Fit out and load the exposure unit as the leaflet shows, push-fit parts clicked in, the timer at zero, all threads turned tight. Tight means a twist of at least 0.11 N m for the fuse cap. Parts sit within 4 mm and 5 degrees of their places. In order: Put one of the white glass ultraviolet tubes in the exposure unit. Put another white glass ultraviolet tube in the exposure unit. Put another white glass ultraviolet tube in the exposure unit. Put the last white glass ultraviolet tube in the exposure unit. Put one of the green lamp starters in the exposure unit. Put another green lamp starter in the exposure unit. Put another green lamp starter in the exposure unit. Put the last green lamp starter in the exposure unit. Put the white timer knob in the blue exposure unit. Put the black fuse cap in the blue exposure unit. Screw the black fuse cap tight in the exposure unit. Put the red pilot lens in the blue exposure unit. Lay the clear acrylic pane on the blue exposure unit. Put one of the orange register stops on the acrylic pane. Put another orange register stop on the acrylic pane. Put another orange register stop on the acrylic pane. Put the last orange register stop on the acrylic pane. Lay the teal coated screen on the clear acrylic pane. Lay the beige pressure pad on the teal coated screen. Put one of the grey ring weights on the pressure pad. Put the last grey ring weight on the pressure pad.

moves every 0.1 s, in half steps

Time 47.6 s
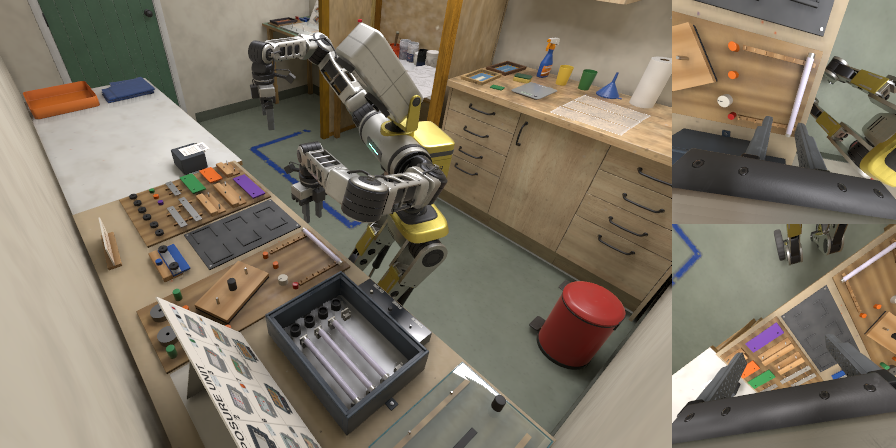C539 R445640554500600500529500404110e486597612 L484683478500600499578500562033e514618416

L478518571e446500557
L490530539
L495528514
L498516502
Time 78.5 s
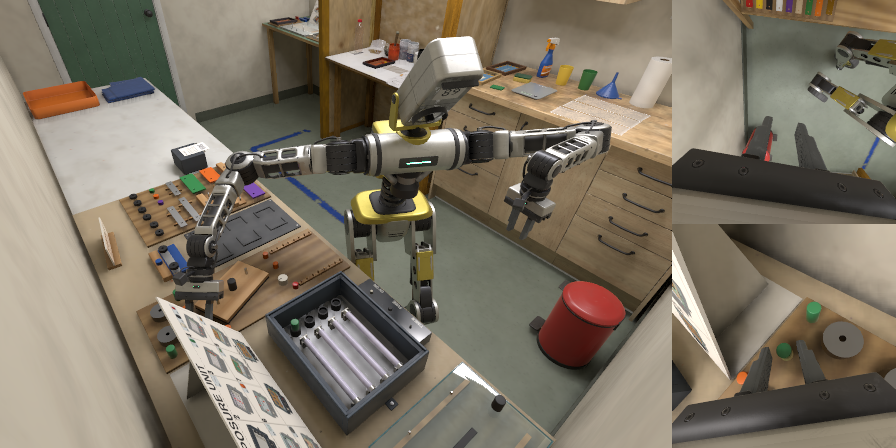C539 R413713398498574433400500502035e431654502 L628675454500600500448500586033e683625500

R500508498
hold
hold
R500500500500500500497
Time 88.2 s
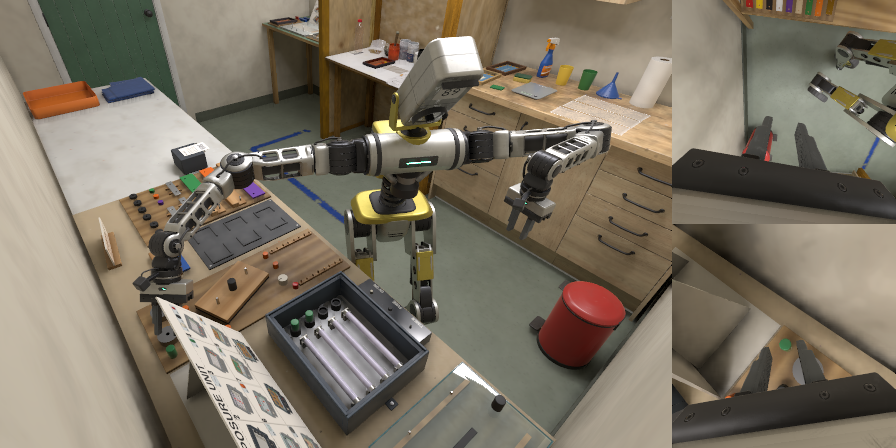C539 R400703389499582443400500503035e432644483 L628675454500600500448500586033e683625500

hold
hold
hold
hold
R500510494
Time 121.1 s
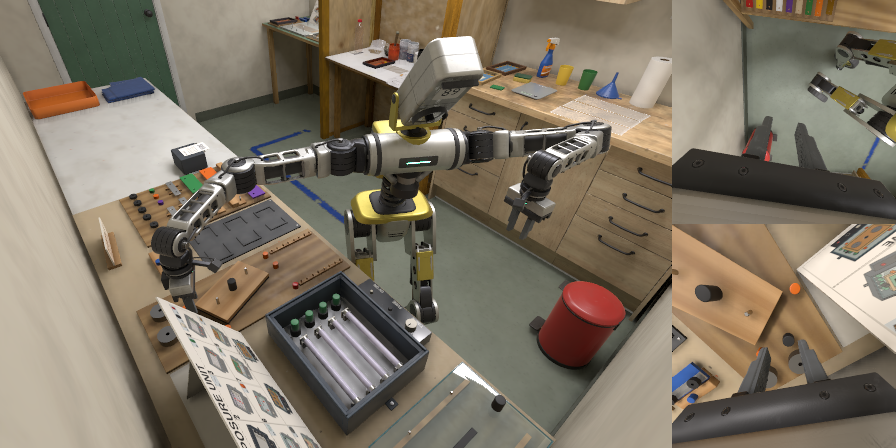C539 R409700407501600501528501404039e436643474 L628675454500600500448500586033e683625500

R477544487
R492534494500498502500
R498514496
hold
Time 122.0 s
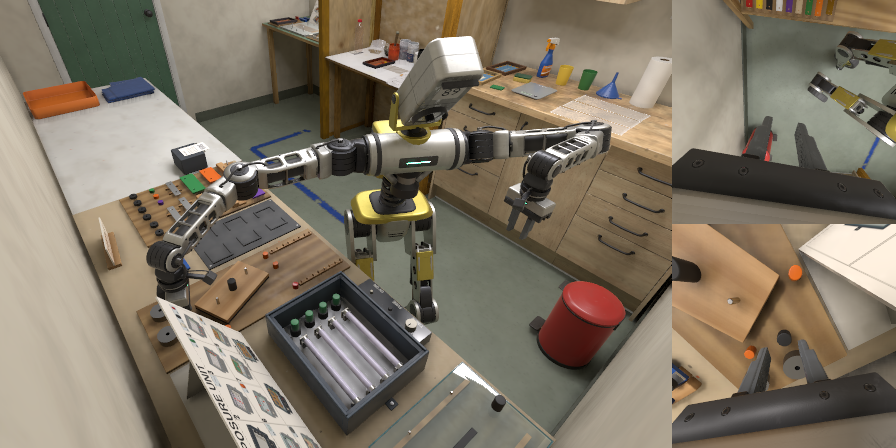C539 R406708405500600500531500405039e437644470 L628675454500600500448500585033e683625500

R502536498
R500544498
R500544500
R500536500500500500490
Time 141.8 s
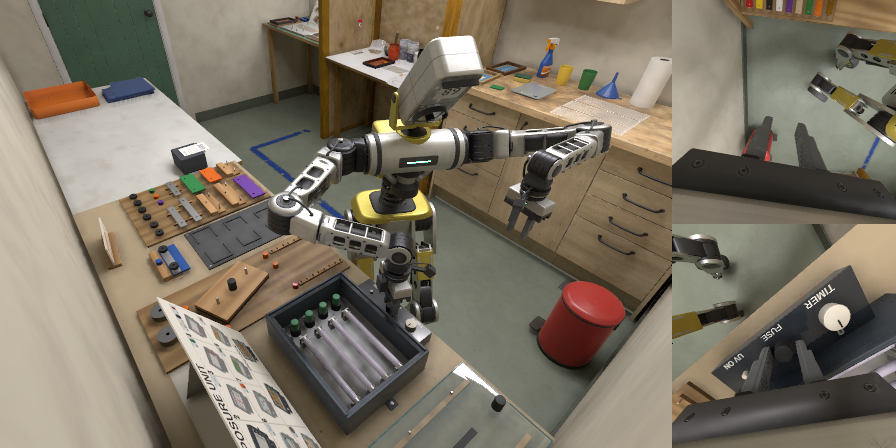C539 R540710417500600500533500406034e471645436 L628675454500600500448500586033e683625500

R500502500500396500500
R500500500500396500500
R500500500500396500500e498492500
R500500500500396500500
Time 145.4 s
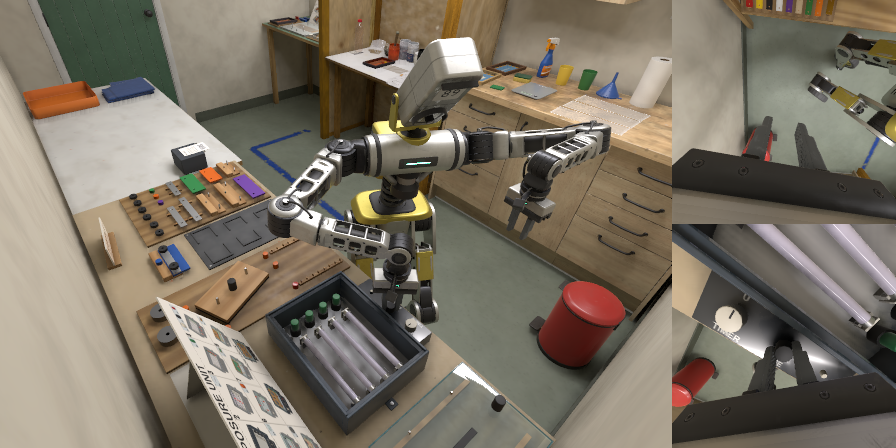C539 R539711417500600500401500514023e471647436 L628675454500600500448500585033e683626500

R500498500500604500500e500496500
R500498500498604500500
R500498500500604500500
R500498500500606500500
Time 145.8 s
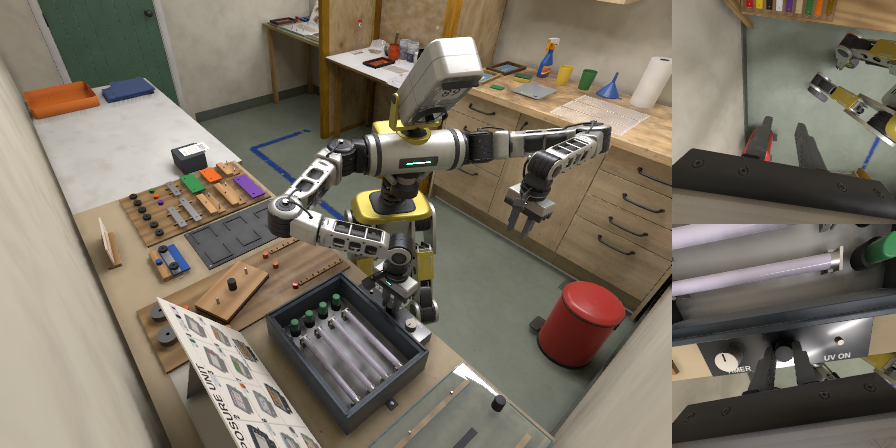C539 R539711417500600500440500580023e470647436 L628675454500600500448500586033e683625500

R500498500500606500500
R500498500500580500500
R500498500500538500500
hold
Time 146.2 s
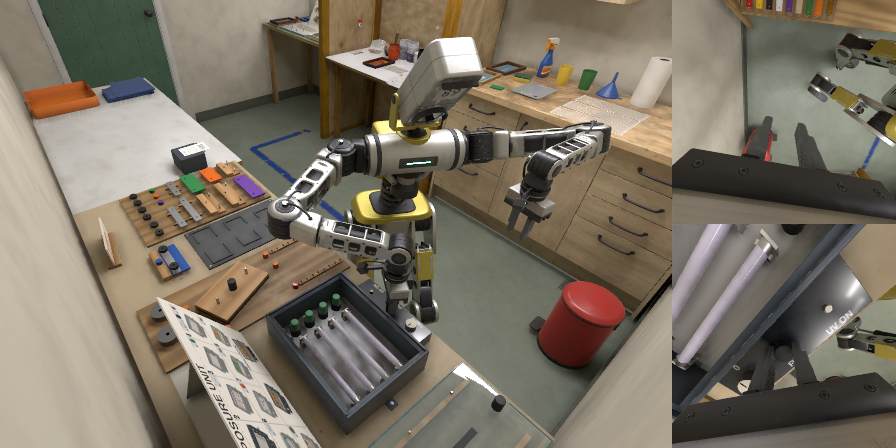C539 R539711417500600500492500600023e470649436 L628675454500600500448500586033e683625500

hold
R500498500498500500511
hold
R500498500500500500500
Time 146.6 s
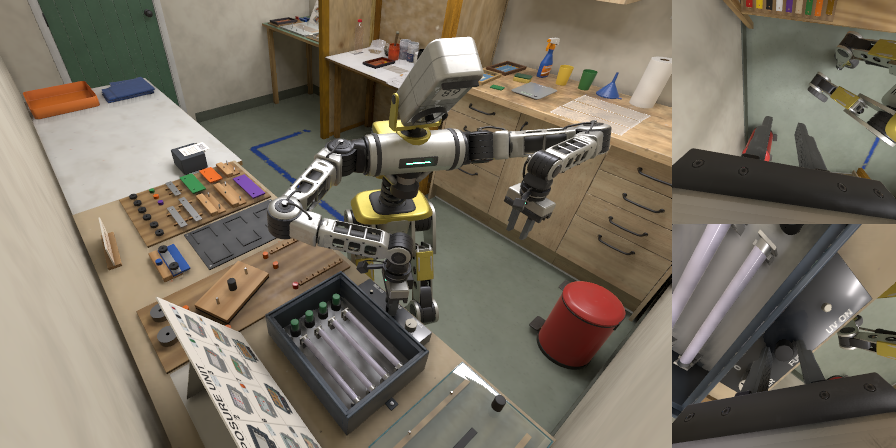C539 R539711417500600500493500600034e470649436 L628675454500600500448500585033e683625500

hold
R500500500500492500500
R500502500500456500500
R500502500500418500500e504494498
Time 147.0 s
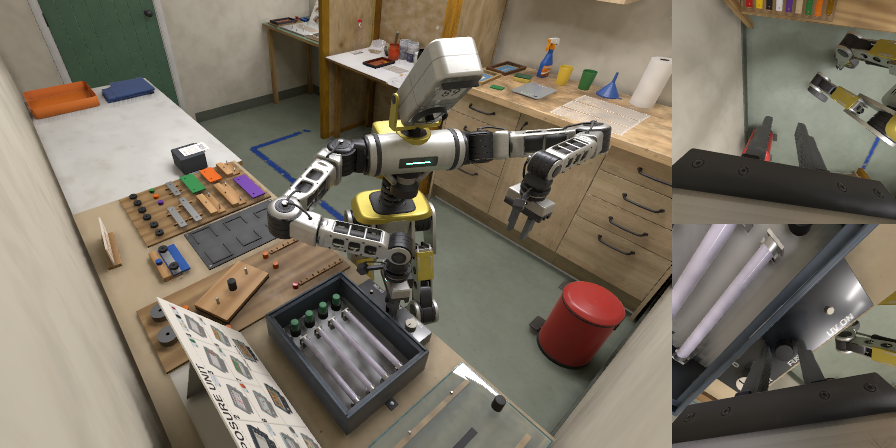C539 R539711417500600500479500598034e470649436 L628675454500600500448500585033e683625500

R500500500500400500500
R500498500500396500500
R500500502500394500500
R500500500500394500500
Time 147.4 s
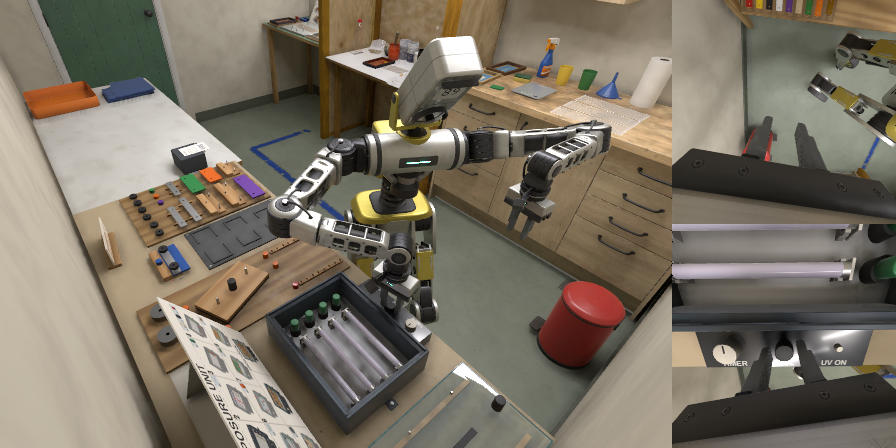C539 R539711417500600500416500555034e470648436 L628675454500600500448500586033e683625500

R500500500500396500500e502488498
R500500500500396500500
R500500500500396500500
R500500500500396500500
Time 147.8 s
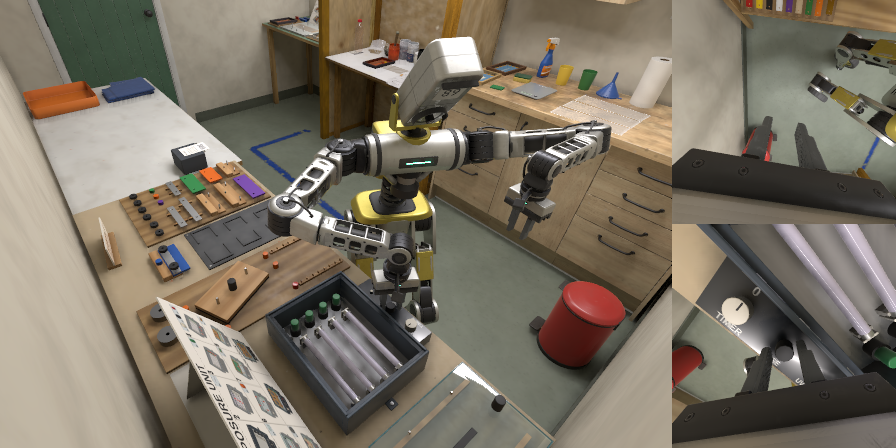C539 R540711417500600500402500479034e471646436 L628675454500600500448500585033e683625500

R500500500500396500500
R500500500500396500500
R500500500500396500500
R500500500500396498500e500492500
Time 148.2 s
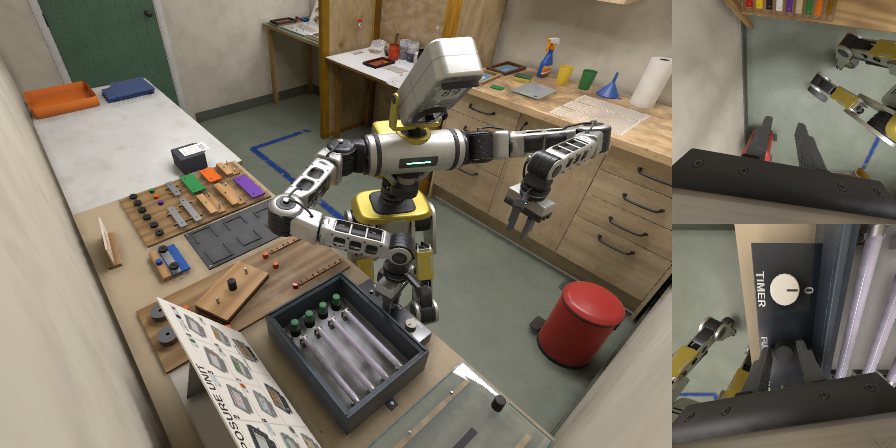C539 R539711417500600500438500421034e471646436 L628675454500600500448500585033e683625500

R500500500500394498500
R498500500500394500500
R500500500500396500500
R500500500500396500500
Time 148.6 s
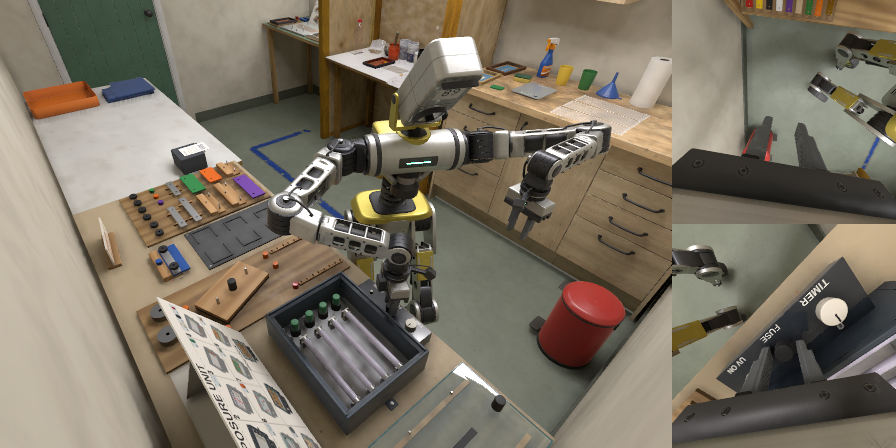C539 R539711417500600500513500401034e471645436 L628675454500600500448500586033e683625500

R500500500500396500500
R500500500500396500500e502490498
R500500500500396500500
R500500500500396500500
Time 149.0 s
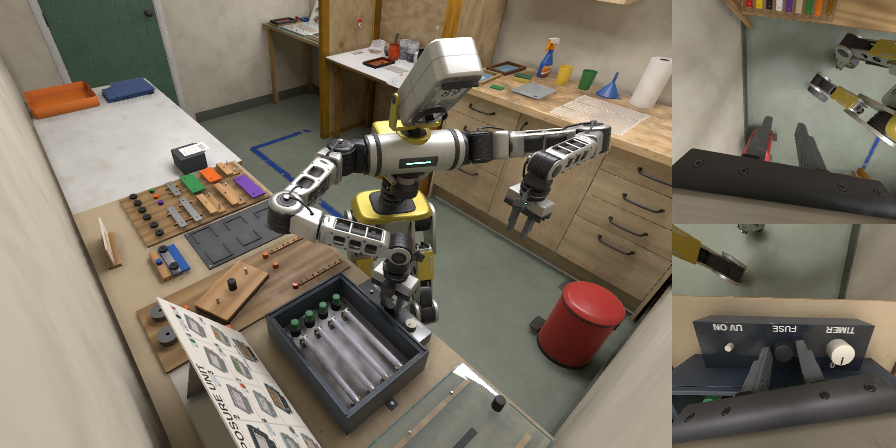C539 R539711417500600500585500448034e471644436 L628675454500600500448500585033e683626500

R500500500500396500500
R500500500500396500500
R500500500500396500500
R500500500500402500500
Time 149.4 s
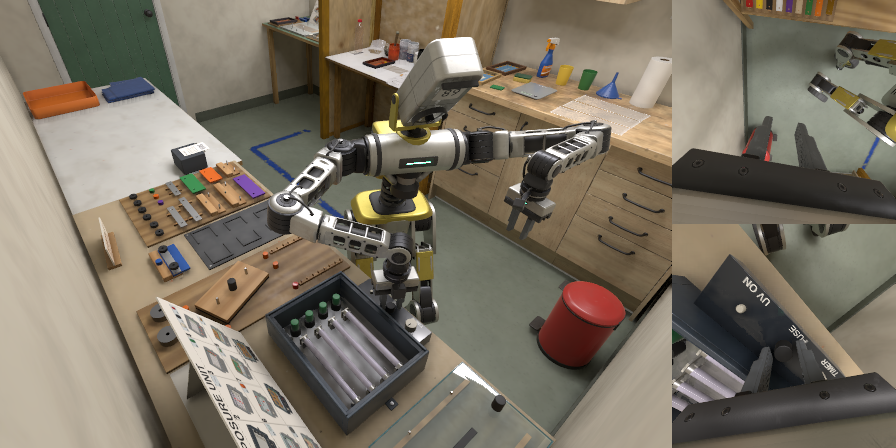C539 R540711417500600500599500514034e471644436 L628675454500600500448500585033e683625500

R500500500500440500500
R500500500500480500500
R500500500500496500500
R500500500500500500466
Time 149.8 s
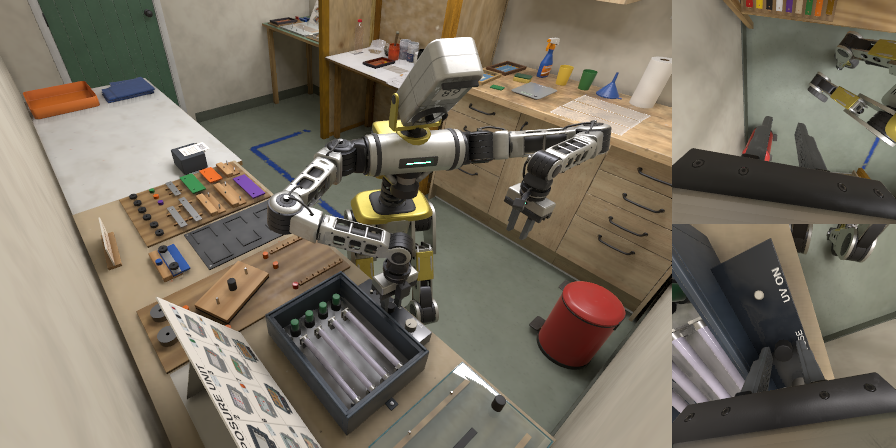C539 R540711417500600500587500550034e471644436 L628675454500600500448500586033e683625500

hold
hold
hold
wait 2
R500498500500506500500
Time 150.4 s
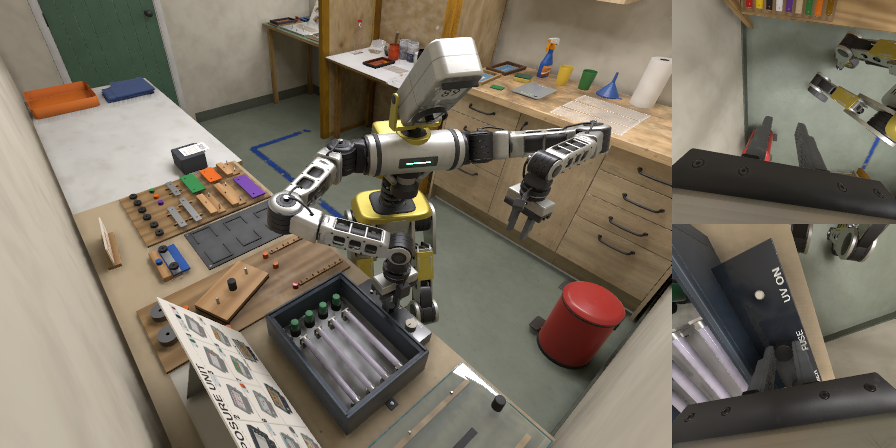C539 R539711417500600500587500549024e471644436 L628675454500600500448500586033e683625500

R500498500500544500500e502492498
R500498500500584500500
R500498500500602500500
R500498500500604500500
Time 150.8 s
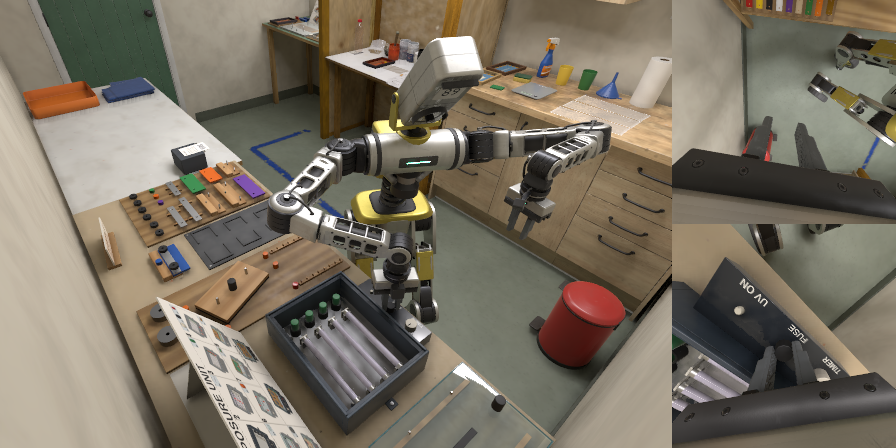C539 R539711417500600500600500499024e471644436 L628675454500600500448500586033e683625500

R500498500500604500500
R500498500500604500500
R500498500500604500500e498494500
R500498500500604500500
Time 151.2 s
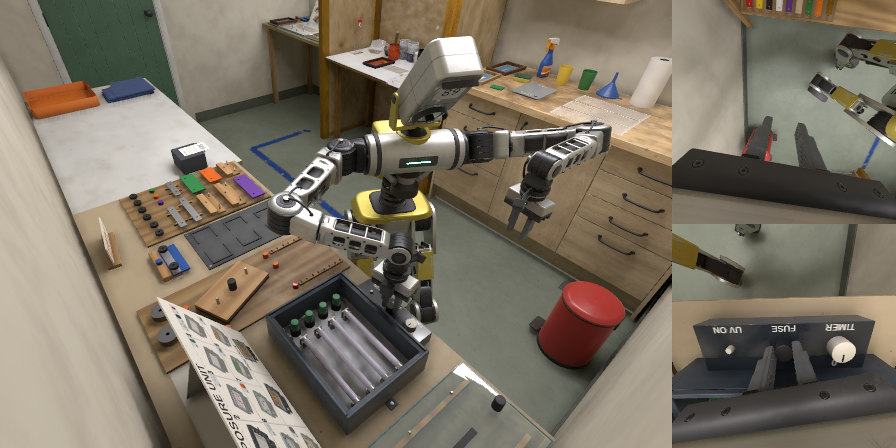C539 R539711417500600500570500429024e471644436 L628675454500600500448500585033e683625500

R500496500500606500500
R500496500500606500500
R500496500500604500500
R500496500500604500500
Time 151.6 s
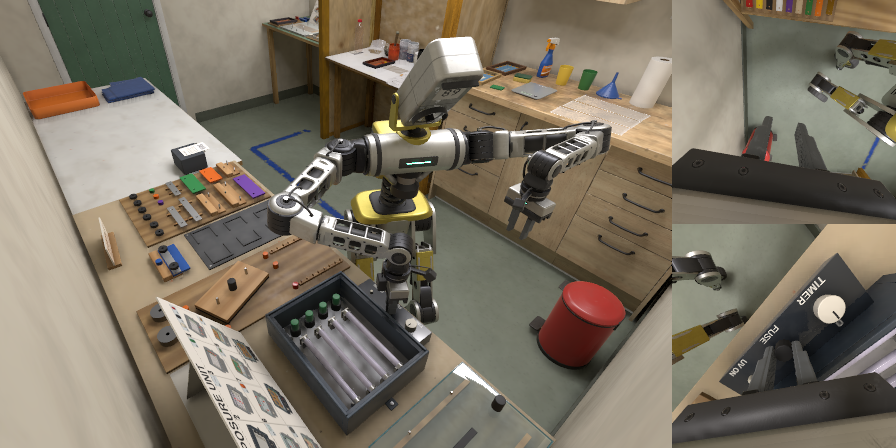C539 R539711417500600500508500400024e471645436 L628675454500600500448500585033e683625500

R500496500500604500500
R500496500500604500500e500498500
R500496500500606500500
R500496500500606500500
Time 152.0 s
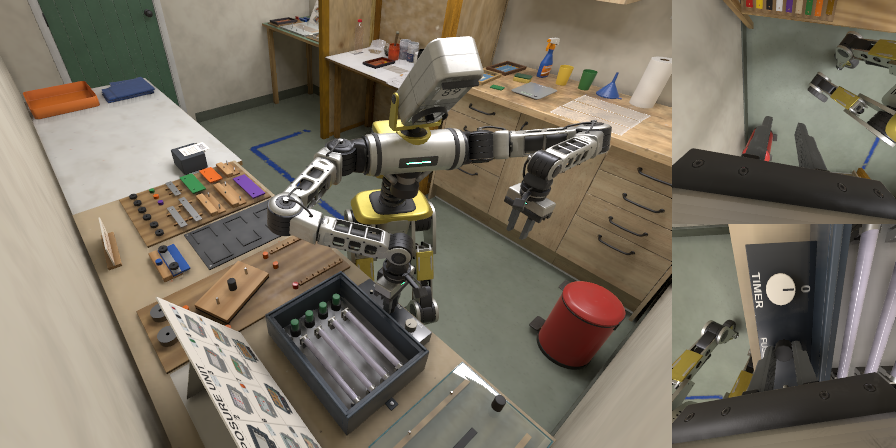C539 R539711417500600500427500431024e471646436 L628675454500600500448500586033e683625500

R500496500500604500500
R500496500500604500500e500498500
R500496500500606500500
R500496500500606500500
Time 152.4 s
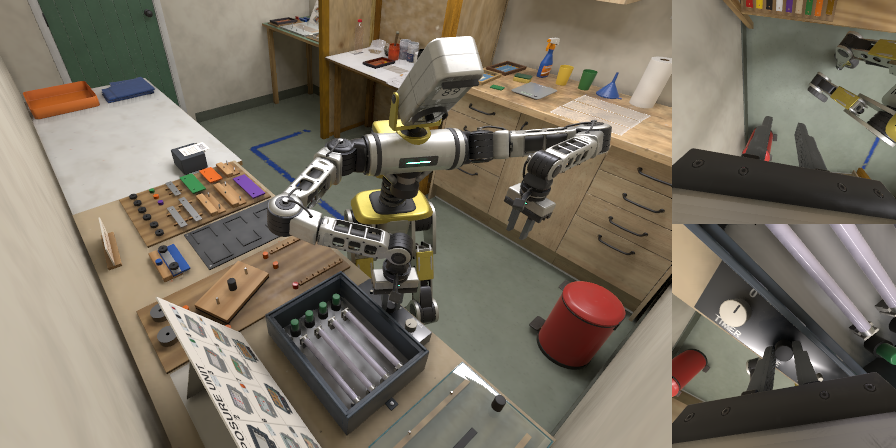C539 R539711417500600500400500503025e470646436 L628675454500600500448500586033e683625500

R500498500500606500500
R500498500500608500500
R502498502500608500500e504498498
R502500500500608500500
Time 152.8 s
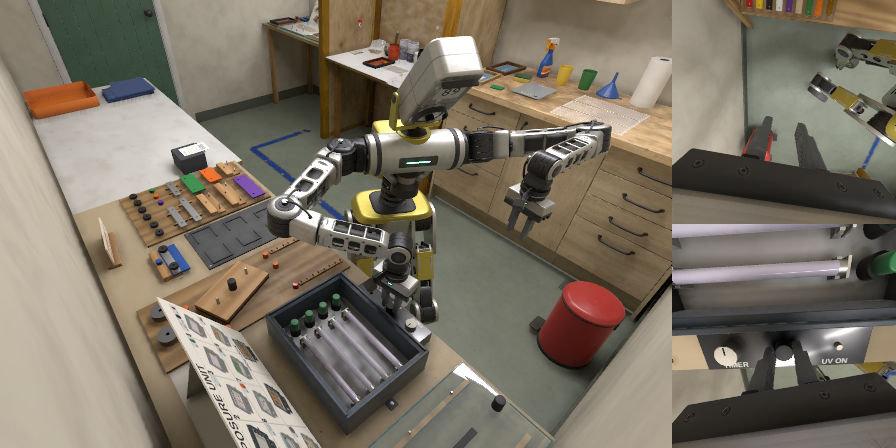C539 R539710417500600500432500573025e470647436 L628675454500600500448500586033e683625500

R500500500500606500500
R500500500500600500500
R500500500502564500500
hold
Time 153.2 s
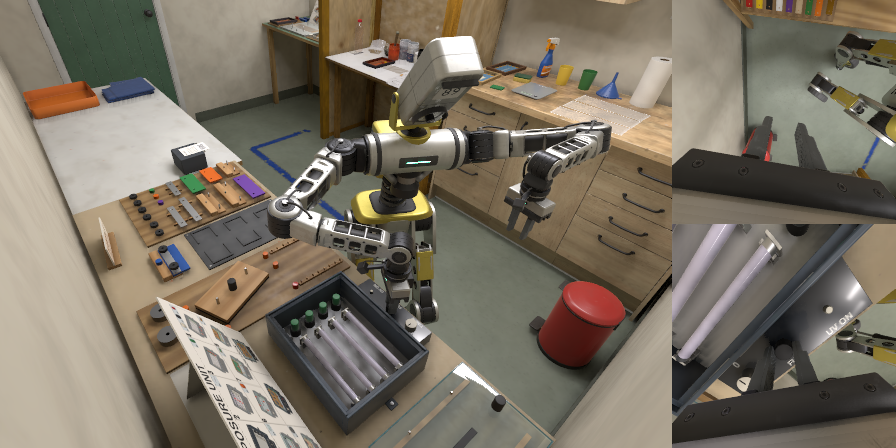C539 R540710417500600500490500600024e470648436 L628675454500600500448500585033e683625500

R500500500500506500500
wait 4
R500502500
hold
R500504500
hold
hold
R500504500500502500511
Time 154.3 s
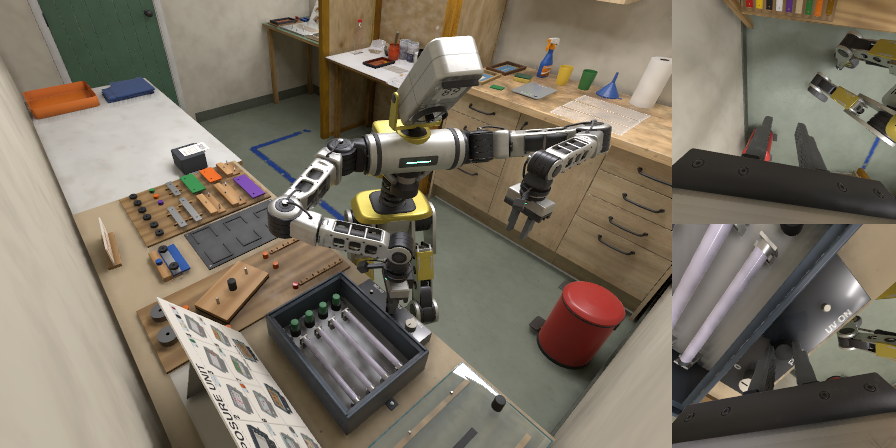C539 R539710417500600500492500600023e470648436 L628675454500600500448500585033e683625500

hold
R500502500
hold
R498490498
